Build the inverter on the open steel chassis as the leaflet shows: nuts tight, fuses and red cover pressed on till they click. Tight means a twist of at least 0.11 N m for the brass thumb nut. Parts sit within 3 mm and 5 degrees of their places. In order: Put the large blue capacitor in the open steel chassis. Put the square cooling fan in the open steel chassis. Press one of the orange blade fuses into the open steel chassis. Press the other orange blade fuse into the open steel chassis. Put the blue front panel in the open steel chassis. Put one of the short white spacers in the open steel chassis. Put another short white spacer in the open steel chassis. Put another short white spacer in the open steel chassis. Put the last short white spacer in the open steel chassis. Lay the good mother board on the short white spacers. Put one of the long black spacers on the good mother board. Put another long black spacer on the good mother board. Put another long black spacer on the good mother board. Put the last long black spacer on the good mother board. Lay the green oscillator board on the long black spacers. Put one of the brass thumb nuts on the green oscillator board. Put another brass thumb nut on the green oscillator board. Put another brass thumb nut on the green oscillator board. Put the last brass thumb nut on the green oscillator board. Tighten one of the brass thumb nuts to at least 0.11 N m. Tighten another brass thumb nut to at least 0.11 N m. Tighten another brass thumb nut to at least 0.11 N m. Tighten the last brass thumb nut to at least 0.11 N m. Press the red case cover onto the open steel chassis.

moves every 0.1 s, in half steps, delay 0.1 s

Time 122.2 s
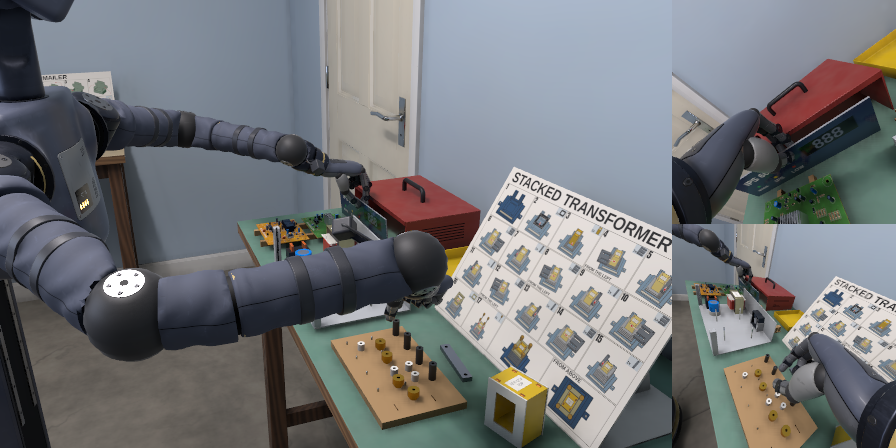C521 R521606448477591536550479584004t515533625i515561625m506544574r490541566l479539559e447573387 L512619603532594513413535465001t515462625i524447626m506446626r490460566l479461560e402577624

Lt501483493i498507497m499506496r500500497l501500497
Lt502478490i497510495m499509495
Lr500500497l501499497
L498498500i498511496r500500497l501500497
Lt503480492i498511496r500500497l500500498
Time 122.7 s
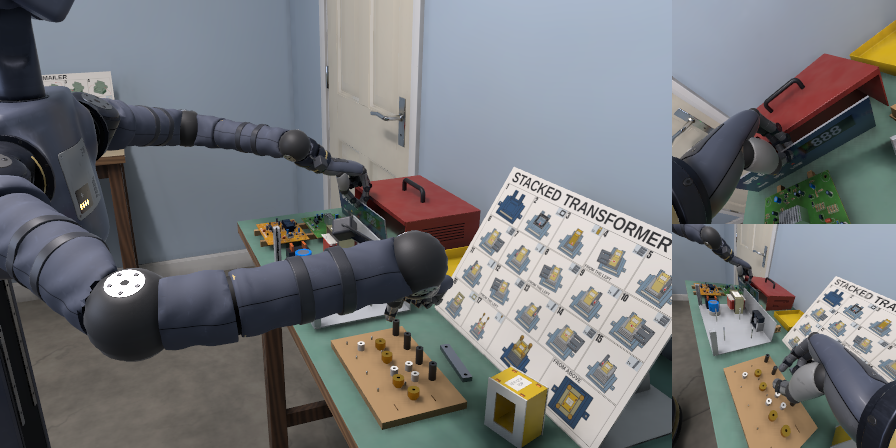C521 R521606448477591536550479584004t515533625i515561625m506544574r490541566l479539559e447573387 L512620603527596511411529465000t515459624i523447625m506447625r490460563l479460556e404577624

Lr500500497l500500498
hold
Lr500499497l500499498
hold
Rt500495501i500507502m500500504
Rt500482502i499521502m499503520 Lr500499498l500499498
Rt500467501i505534501m498523542
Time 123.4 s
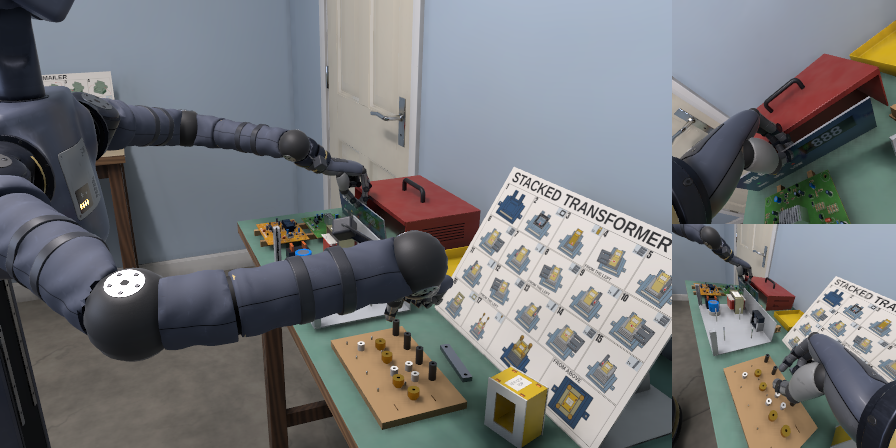C521 R521606448477591536550479584006t515532625i515562626m506544575r490541566l479539559e447573387 L512620603527596511411529465000t515460624i524447625m506447625r490459558l479460552e404577624

Rt500463498i505533498m498551544
Rt500472496i506524496m501557527 Lr499498499
Rt500486497i505511497m502536507
Rm502517500
hold
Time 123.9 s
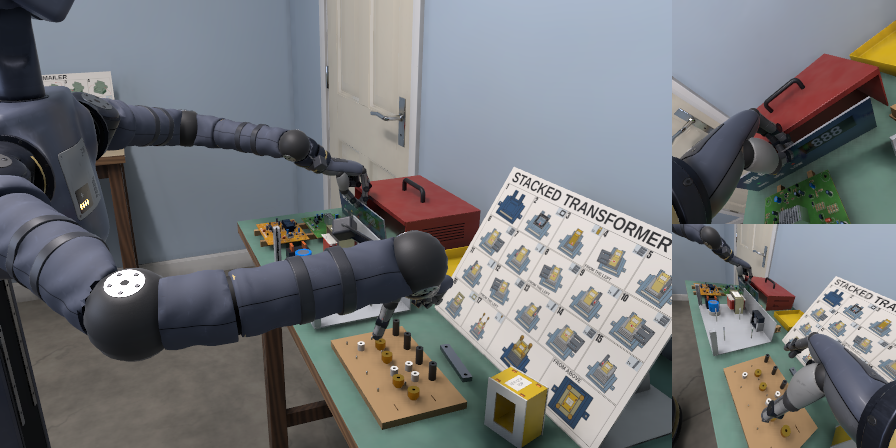C521 R521606448477591536550479584096t515489623i522605625m506600626r490541566l479539559e447573387 L512620603527596511411529465000t515460624i524447625m506447625r490457556l478459551e404577624

Rt500504501i501494501m500495500 L500496500
Rt500511501i500485501m500489499 L500484500
Rt500514501i500486501m500489500 L500468500
Rt500512500i500489500m500488500 L498446500
Rt500511500i500489500m500488500 L498428500
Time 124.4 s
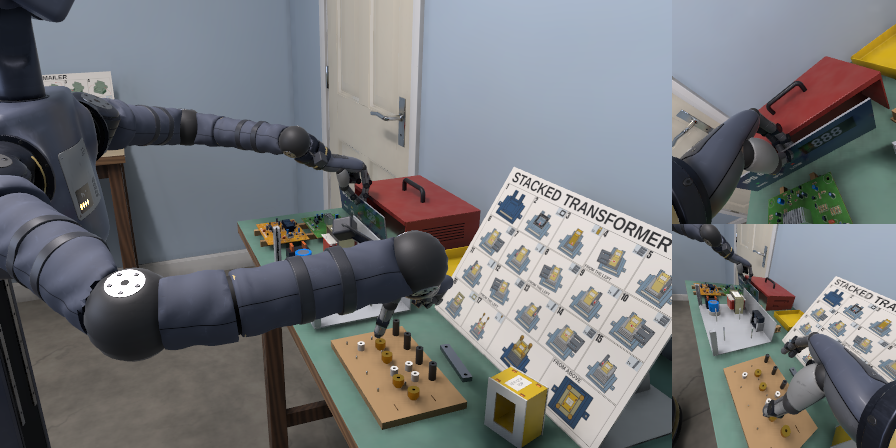C521 R521606448477591536550479584080t515499625i524592626m506595625r490541566l479539559e447573387 L512616603527596511411529465000t515460624i524447625m506447625r490457556l478459551e404576624

Rt500512500i500489500m500488500 L497412495e507466504
Rt500513500i500489500m500488500 L495406486500500502500
Rt500511500i500488500m500488500 L483422459
Rt500510500i500488500m500488500 L472448429497502503500
Rt500509500i500494500m500495500 L465474413497502503500
